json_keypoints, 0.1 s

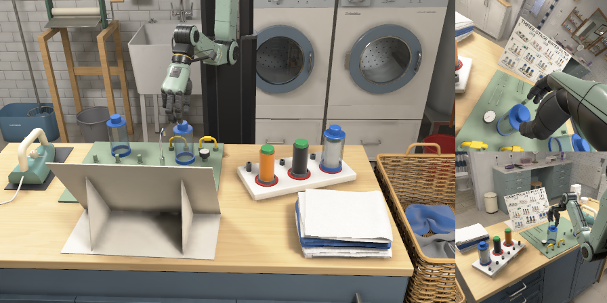R 527 -189 1052, 0 1 -100, 92 -38 0, 58, tips 19 18 148, 31 94 150, 8 95 150, -13 49 79. Camera 1926 -94 1725, -86 3 -51, 5 100 -2
{"arm": {"points": [526.2, -189.9, 1171.6, 490.8, -174.1, 1051.5, 562.6, -203.6, 1051.6], "thumb": [19.1, 17.9, 148.4], "index": [31.2, 94.5, 149.9], "middle": [8.2, 94.7, 150.0], "ring": [-13.3, 48.5, 79.3]}}

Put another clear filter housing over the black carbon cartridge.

{"arm": {"points": [525.4, -190.1, 1166.3, 490.0, -175.1, 1046.1, 561.7, -204.9, 1046.4], "thumb": [19.2, 17.7, 148.4], "index": [31.2, 94.7, 149.9], "middle": [8.1, 94.8, 149.9], "ring": [-13.4, 48.6, 78.7]}}
